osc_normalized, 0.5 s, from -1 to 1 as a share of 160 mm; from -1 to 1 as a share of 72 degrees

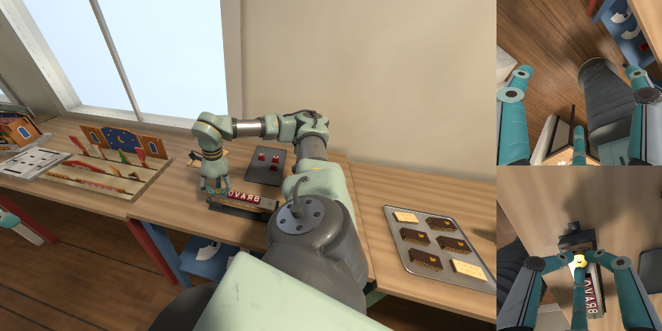R 366 -425 75, 0 0 -100, -51 -86 0, 20, tips 0 -18 146, 16 8 146, -15 9 145. L 452 29 318, 0 0 -100, 0 -100 0, 142, tips 0 82 147, 71 -41 147, -71 -41 147. Base. Head -62 39. Camera 65 -78 553, 36 -68 -64, -89 -47 0

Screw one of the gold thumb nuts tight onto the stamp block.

[-0.005, -0.002, 0.001, 0.001, 0.000, -0.797, 0.93, 0.000, -0.017, 0.006, 0.019, 0.012, 0.013, -0.024, 0.012, 0.007, 0.000, 0.000, 0.000, 0.000, 0.000, 0.000, -1.00, 0.000, 0.000, 0.000, 0.000, 0.000, 0.000, 0.000, 0.000, 0.000, 0.000, 0.000, 0.000, 0.000, 0.000]
